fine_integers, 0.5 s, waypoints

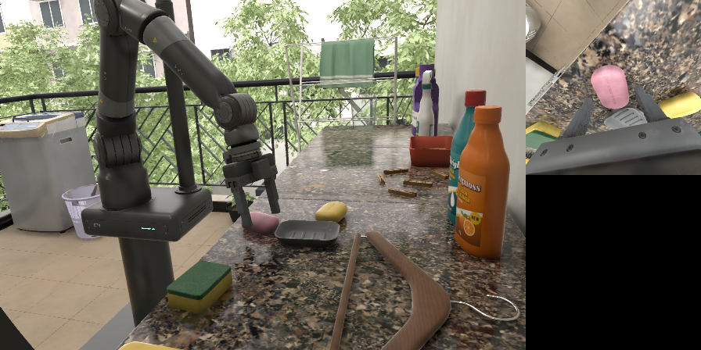R 306 539 37, 11 21 -97, -90 44 -1, 76. Camera 1060 808 352, -91 -31 -28, -30 95 -7
30563,53882,3695,-15466,24846,1818,7559

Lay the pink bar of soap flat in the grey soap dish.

30589,53919,2816,-15446,24826,1844,4900
